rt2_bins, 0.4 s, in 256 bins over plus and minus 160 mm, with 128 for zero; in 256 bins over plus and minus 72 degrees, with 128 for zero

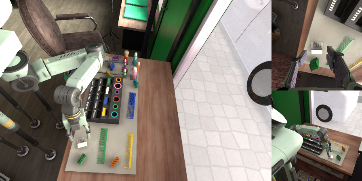R 527 -219 74, 10 -27 -96, 93 37 0, 60. Base. Camera 683 -438 798, 11 57 -81, 99 4 16

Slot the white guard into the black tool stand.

0 128 128 127 128 128 127 126 128 128 128
